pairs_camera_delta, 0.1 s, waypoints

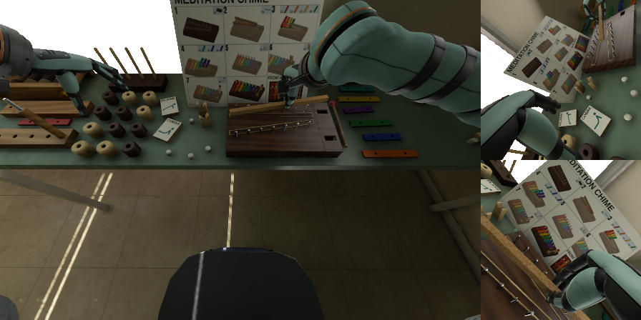R 114 -146 420, 0 48 88, -15 -87 47, 8, tips 13 28 105, 17 49 106, 3 50 105. L -295 -133 364, 1 48 88, -58 71 -39, 81, tips 13 10 103, 18 -89 104, 3 -90 105. Base. Head 1 45. Camera 1219, 0 -48 -88

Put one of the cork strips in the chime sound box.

R: position x=-1 y=-2 z=+3 rotation rx=+0.0 ry=+0.5 rz=+0.7 grip=-8 thumb thumb_x=+1 thumb_y=+6 thumb_z=-2 index index_x=+0 index_y=-4 index_z=-2 middle middle_x=+0 middle_y=-1 middle_z=+0 | L: position x=+0 y=-2 z=+3 rotation rx=-0.3 ry=-0.3 rz=+0.2 | base forward=-3 left=-2 turn_left=+0.1
